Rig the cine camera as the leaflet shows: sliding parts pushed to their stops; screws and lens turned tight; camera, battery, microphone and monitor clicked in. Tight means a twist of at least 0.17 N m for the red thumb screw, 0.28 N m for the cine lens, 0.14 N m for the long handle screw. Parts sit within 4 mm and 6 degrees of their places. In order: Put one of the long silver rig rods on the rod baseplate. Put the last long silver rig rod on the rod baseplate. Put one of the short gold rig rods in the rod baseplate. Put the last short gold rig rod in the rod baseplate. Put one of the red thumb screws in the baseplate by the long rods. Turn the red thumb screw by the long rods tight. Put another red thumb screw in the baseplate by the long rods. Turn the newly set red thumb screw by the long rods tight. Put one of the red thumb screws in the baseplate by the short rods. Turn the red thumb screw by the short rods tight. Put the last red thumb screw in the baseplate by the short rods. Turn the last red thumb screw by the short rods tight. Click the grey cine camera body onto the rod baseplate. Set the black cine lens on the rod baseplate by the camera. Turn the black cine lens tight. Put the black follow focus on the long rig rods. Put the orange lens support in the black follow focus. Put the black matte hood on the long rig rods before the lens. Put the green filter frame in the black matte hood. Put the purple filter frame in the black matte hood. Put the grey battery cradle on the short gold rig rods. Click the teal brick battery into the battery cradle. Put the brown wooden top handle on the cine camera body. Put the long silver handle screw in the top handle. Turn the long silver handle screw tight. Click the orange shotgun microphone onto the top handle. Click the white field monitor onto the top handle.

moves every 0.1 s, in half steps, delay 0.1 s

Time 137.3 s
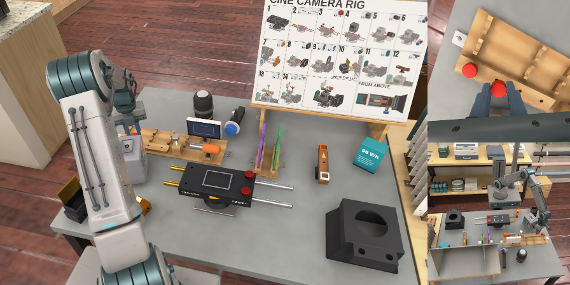C544 R421681451500600501593499536024e432576375

R562430471500436500500
R569434454500428500500
R571442439500424500500e551440440
R572450430500422500500
R571458423499422498500
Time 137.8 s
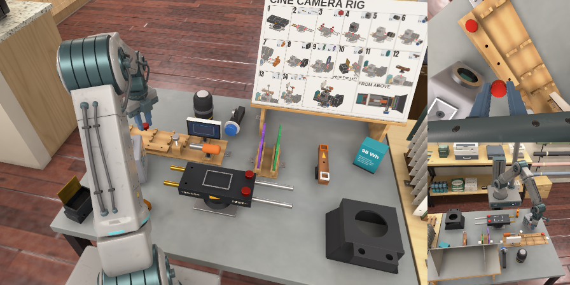C544 R437665441500600501557499582024e446561362

R568464420499422498500
R569472414499424498500
R568478410499424498500
R567486406499422498500
R565494404497422500500
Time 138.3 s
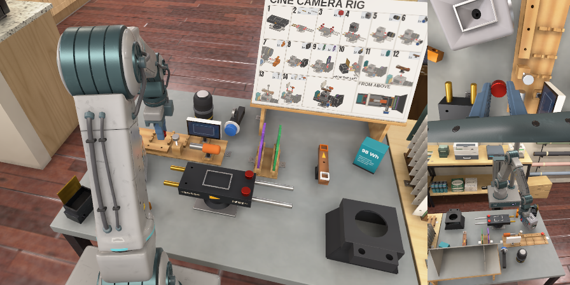C544 R454658420500600501493499600024e456550343

R562508400497424500500
R554522401500428500500
R544534410500438500500
R531538426499450498500
R518534447499466498500
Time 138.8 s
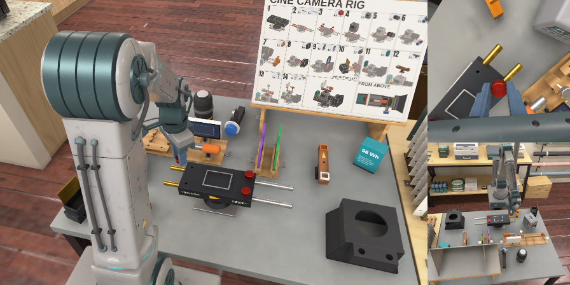C544 R468662396499600501438499578024e459546329

R510526468500480500500
R504514483500490500500
hold
hold
hold
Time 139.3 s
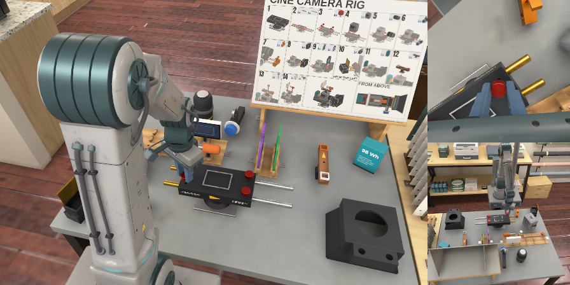C544 R470667390500600500428500569024e460546328

hold
R500506500
R500510500
R500514500
R500514500
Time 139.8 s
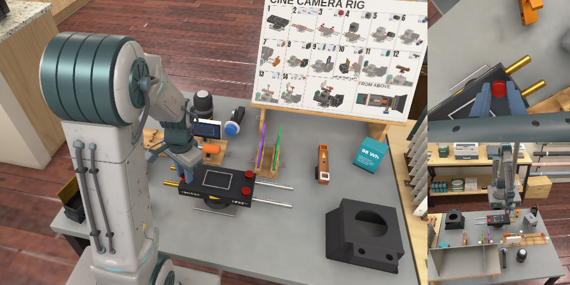C544 R470668390500600500428500569024e460546329

R502512499
R500510500
R500508500
R500508500
hold
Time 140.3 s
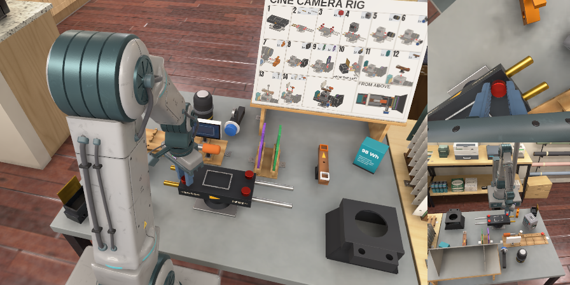C544 R470671390500600500428500569024e461547331

hold
R500502500500526500500
R500502500500554500500
R500502500500586500500
R500502500500606500500
R500502500500618500500
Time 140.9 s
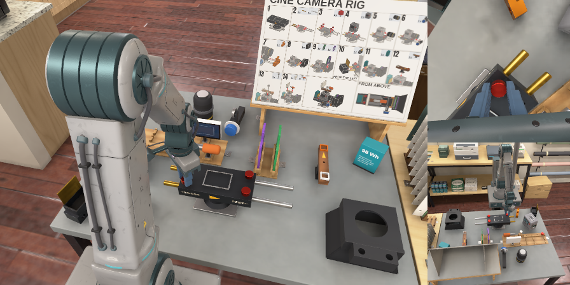C544 R470671390500600500462500593024e460547331

R500502500501620502500
R500502500501620502500
R500502500501620502500
R500502500500620500500
R500502500500622500500
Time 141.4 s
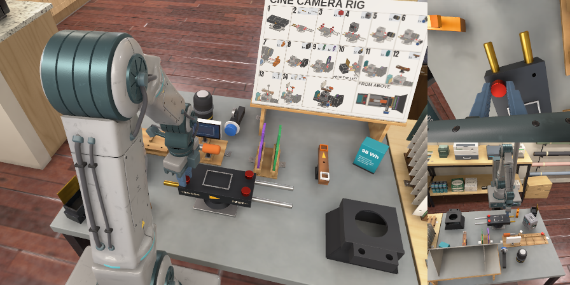C544 R470671390500600501560500580024e458547332

R500502500500622500500
R500502500500620500500
R500502500501620502500
R500502500501620502500
R500502500500620500500e484502506
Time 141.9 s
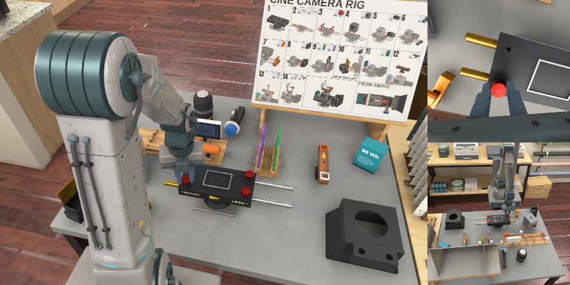C544 R470671390500600501599500490024e456547332

R500502500498620501500
R500502500500620500500
R500502500500622500500
R500502500501620502500
R500502500501620502500
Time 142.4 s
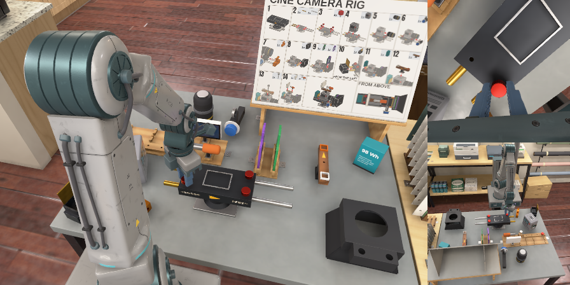C544 R470671390501600500541500409024e453547333

R500502500500620500500
R500502500500620500500
R500502500500620500500
R500502500500620500500
R499502498500620500500
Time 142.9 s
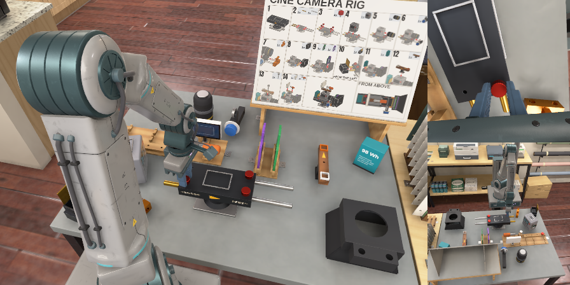C544 R470671390501600500443500418024e451547333

R499502498501616502500
R500502500501598502500e480504507
R500502500498574501500
R500502500498544501500
hold
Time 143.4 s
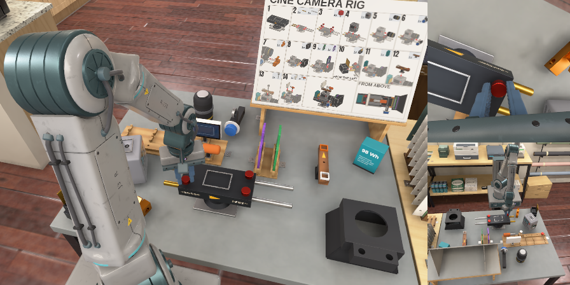C544 R470671390500600500401500486024e447548334

hold
hold
R500502500500500500511
hold
hold
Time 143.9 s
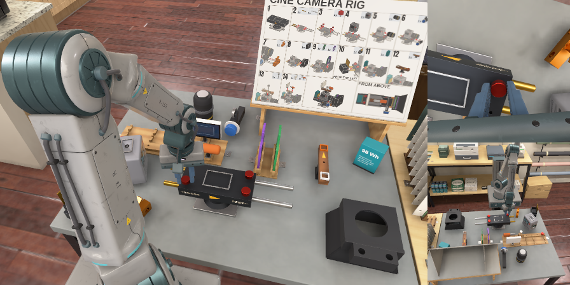C544 R470671390500600500400500490035e447548335

hold
R500500500501484502500
R500500500501460502500
R500500500500428500500
R500500500500398500500
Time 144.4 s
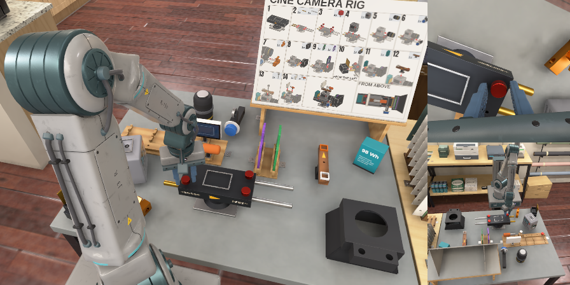C544 R470671390500600500406500465035e448548334

R500500500500380500500
R500500500500374500500
R500500500500374500500
R500498500501374502500
R500498500501374502500
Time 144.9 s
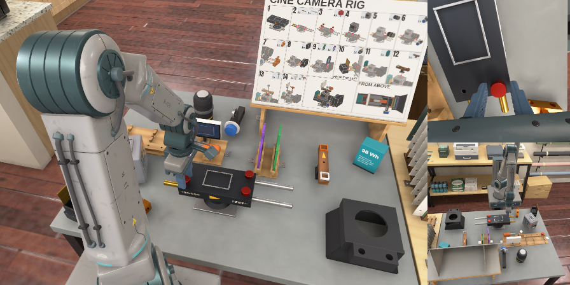C544 R470671390500600500486500401035e452547333

R502500499500374500500
R500500500500374500500
R500500500500374500500
R500500500500374500500
R500500500502374499500
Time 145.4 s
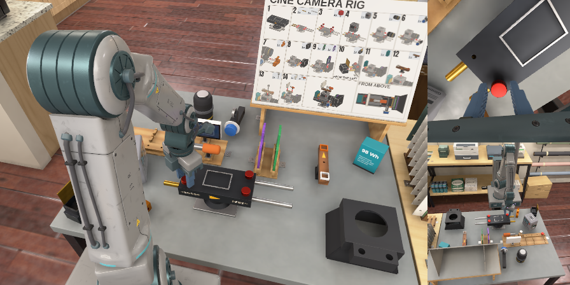C544 R470671390500600500581500442035e455547333

R500500500500374500500
R500500500500374500500
R503500500500374500500
R500500500500374500500
R500500500500374500500
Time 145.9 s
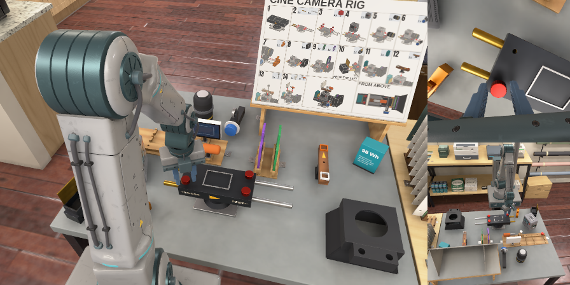C544 R470671390500600500589500546035e457547332

R500500500500374500500
R500500500502374499500
R500500500500374500500
R500500500500374500500
R501500502500374500500
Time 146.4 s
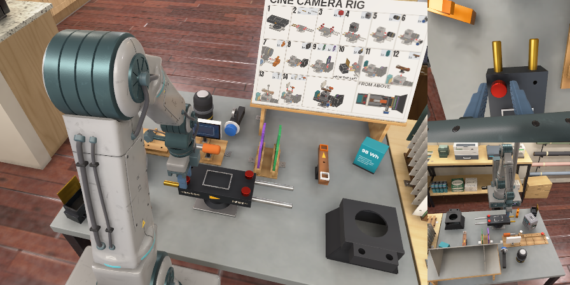C544 R470671390500600500500500600035e460547332

R500500500500374500500
R499498498500374500500
R500500500500386500500
R500500500500406500500
R500500500500438500466
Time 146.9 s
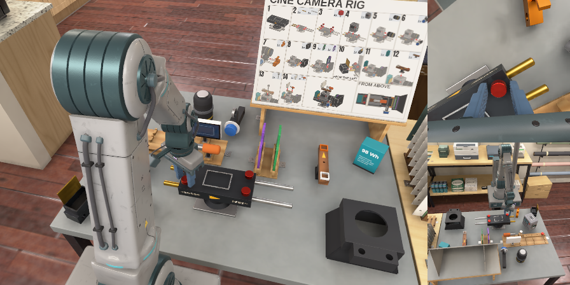C544 R470671390500600500415500553035e462547332

R500500500500470500500
hold
hold
R500500500500516500500
R500500500500540500500
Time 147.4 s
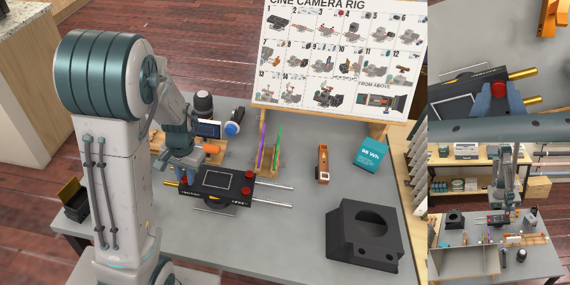C544 R470671390500600500411500545024e462547332

R500500500500572500500
R500500500500602500500
R500500500500620500500
R500500500500624500500
R500500500500626500500
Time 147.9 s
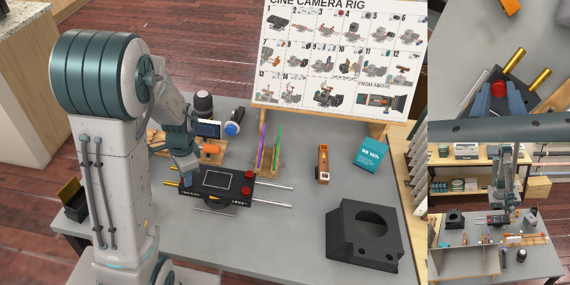C544 R470671390500600500475500597024e460547332

R500500500500626500500
R500500500500626500500
R500500500500626500500e484500500
R500500500500626500500
R500500500500626500500
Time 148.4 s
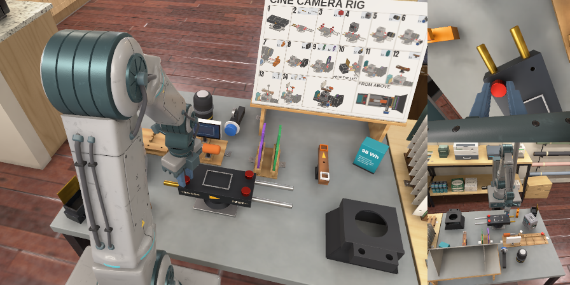C544 R470671390500600500574500567024e457547332

R500500500500626500500
R500500500500628500500
R500500500500628500500
R500500500500626500500
R500500500500626500500
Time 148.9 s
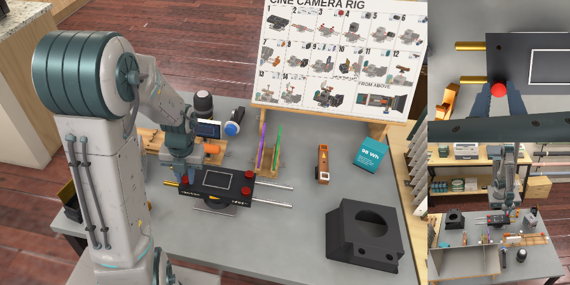C544 R470671390500600500593500464024e456547332

R500500500500626500500
R500500500500626500500
R500500500500626500500
R500500500500626500500
R500500500500626500500e483502504
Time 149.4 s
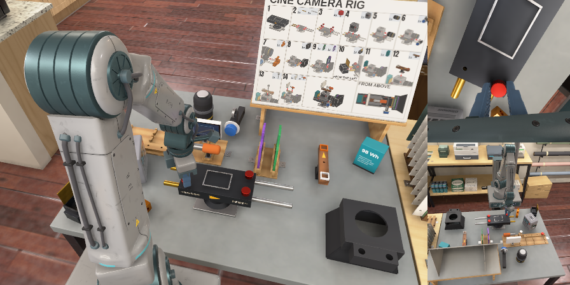C544 R470671390500600500511500401024e453547333

R500500500500626500500
R500500500500626500500
R500502500501626502500
R500502500500626500500
R500502500498616501500
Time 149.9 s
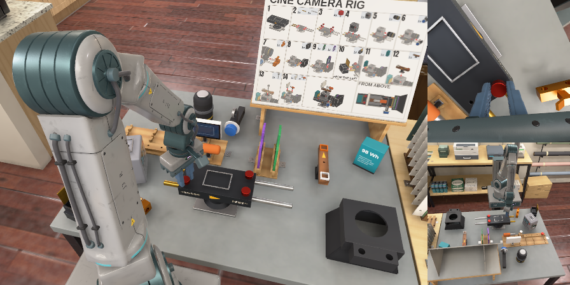C544 R470671390500600500416500445024e449548334

R499502498498594501500
R499502498500562500500
R499502498500530500500
hold
hold
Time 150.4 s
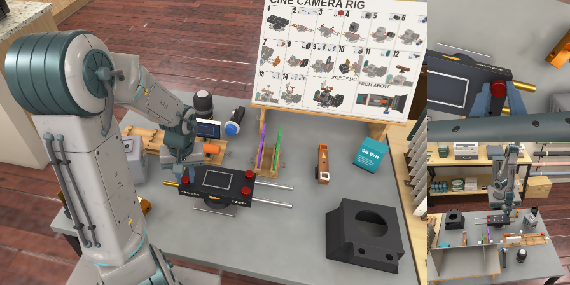C544 R470671390500600500400500491024e447548334

R499502498500498500511
hold
hold
hold
R501498502500496500500
R501498502500474500500
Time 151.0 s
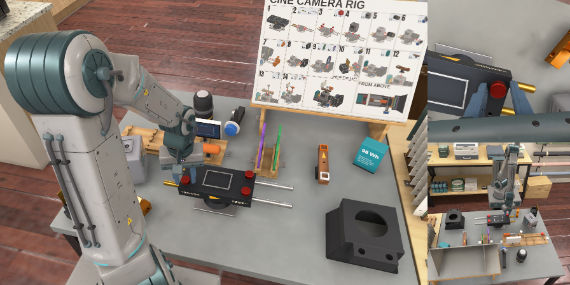C544 R470671390500600500401500490035e447548334

R500500500500444500500
R502500499500412500500
R502500499500388500500
R500500500500376500500
R500500500500374500500
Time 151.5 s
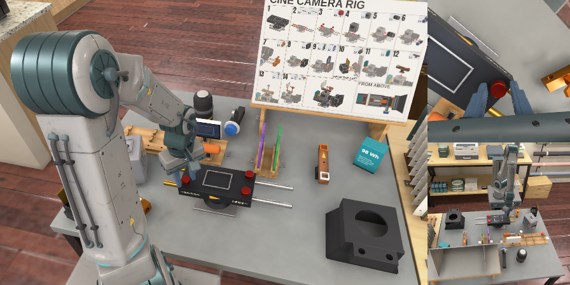C544 R470671390500600500428500431035e451547334

R500498500500374500500
R500498500500374500500
R500500500500374500500
R500500500500374500500
R500500500500374500500
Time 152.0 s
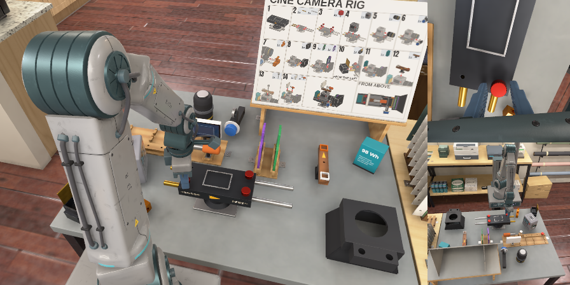C544 R470671390500600500529500404035e454547333

R500500500500374500500
R500500500500374500500
R500500500500374500500
R502500499500374500500
R500500500500374500500
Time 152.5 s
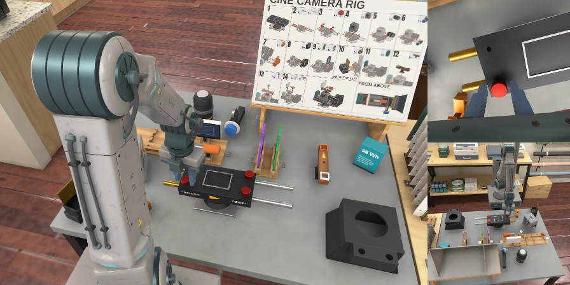C544 R470671390500600500598500482035e457547332

R500500500500374500500
R500500500500374500500
R500500500502374499500
R501498502502374499500
R500498500500374500500
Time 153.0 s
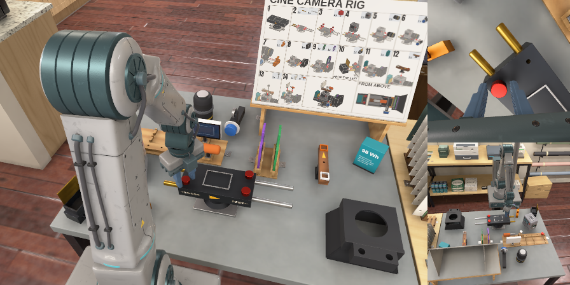C544 R470671390500600501561500579035e459547332

R502500499500374500500
R502502499500374500500
R500500500502374499500
R500500500502374499500
R500500500500376500500
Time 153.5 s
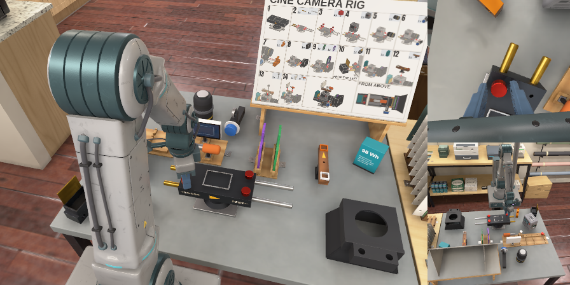C544 R470671390500600501457499590035e461547331

R500500500500396500500
R500500500500420500466
R500500500500454500500
hold
hold
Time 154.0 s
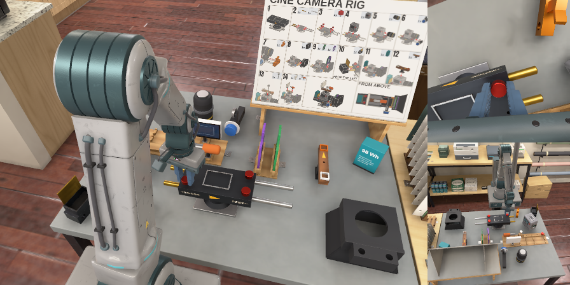C544 R470671390499600500409499542024e462547332

R500500500500506500500
R500500500500528500500
R500500500500556500500
R500500500500588500500
R500500500500612500500
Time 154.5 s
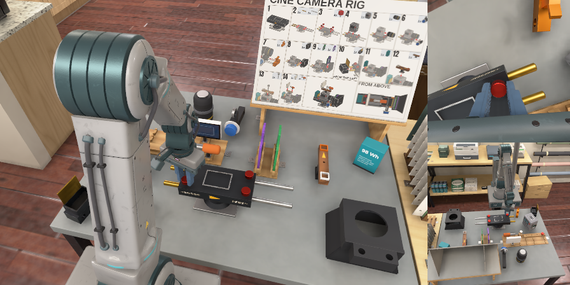C544 R470671390499600500423499563024e461547332

R500500500500624500500
R500500500500626500500
R500500500500626500500e484500503
R500500500500626500500
R500500500500626500500
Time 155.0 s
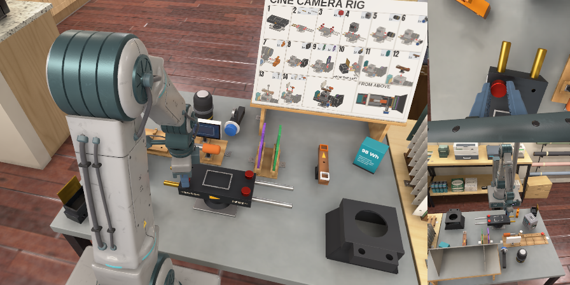C544 R470671390500600501519499598024e459547332

R500500500498626501500
R500500500498626501500
R500500500500626500500
R500500500500626500500
R500500500501626502500
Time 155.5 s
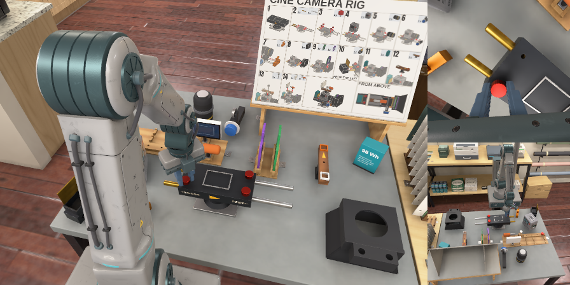C544 R470671390500600500596500529024e457547333

R500500500501626502500
R500500500501626502500
R500500500498626501500
R500500500501628502500
R500500500501628502500
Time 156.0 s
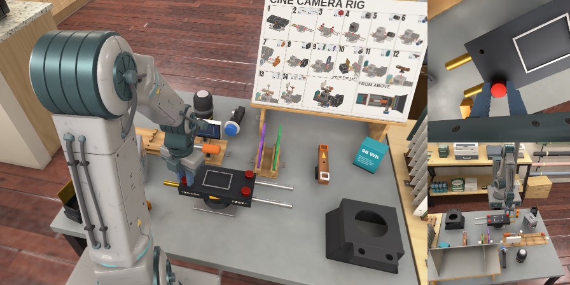C544 R470672390500600500569500428024e455547333

R500500500500626500500
R500500500500626500500e483502504
R500500500500626500500
R500500500500626500500
R500500500500626500500
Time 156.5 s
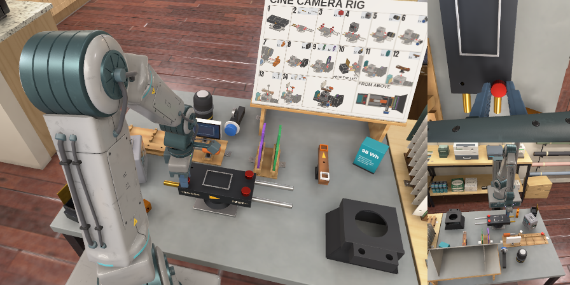C544 R470671390500600500467500406024e451547334

R500500500500626500500
R500500500500622500500
R500500500500604500500
R499500498500580500500
R499500498500546500500
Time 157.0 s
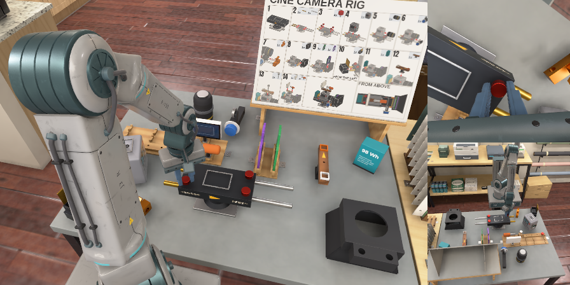C544 R470671390500600500403500477024e448548334

hold
hold
hold
R499500498500500503511
hold
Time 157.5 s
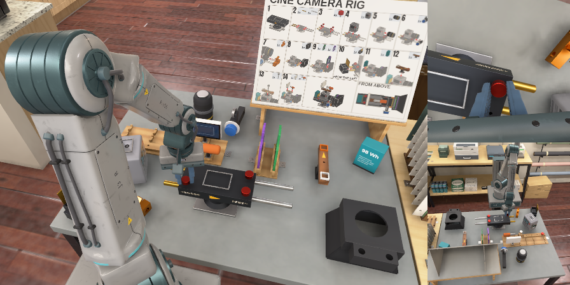C544 R470671390501600500400501490026e447548335

R500500500500498500500
hold
R501500502500486500500
R503500500500460500500
R503500500500428500500
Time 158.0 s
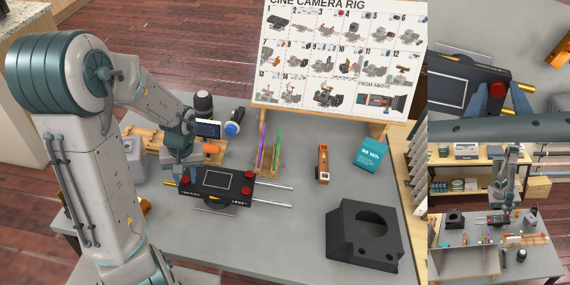C544 R470672390500600500401500484035e448548335

R500500500500398500500
R500500500500382500500
R500500500500376500500
R500500500501374502500
R500498500501374502500
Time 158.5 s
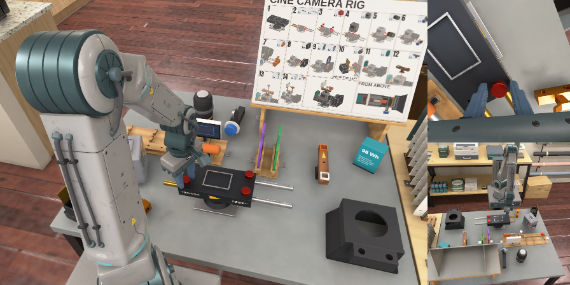C544 R470672390500600500454500411035e452547334

R500498500500374500500
R500500500500374500500
R500500500500374500500
R500500500500374500500
R499500498500374500500
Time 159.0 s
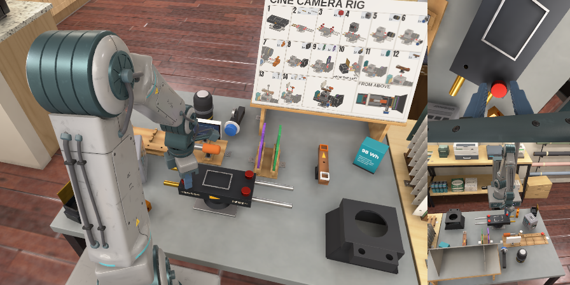C544 R470672391500600500558500418035e455547333

R500500500500374500500
R500500500500374500500
R500500500500372500500
R500500500500372500500
R500500500500374500500
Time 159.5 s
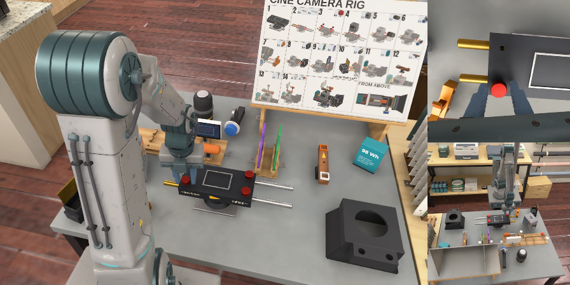C544 R470672390500600500599500515035e457547333

R500500500500374500500
R500500500500374500500
R500500500500374500500
R502500499500374500500
R502500499500374500500
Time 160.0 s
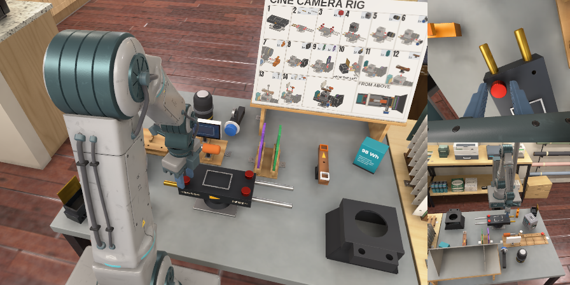C544 R470672390500600500532500595035e460547332

R500498500501374502500
R500498500500374500500
R500500500502374499500
R500500500500386500500
R500500500500406500500
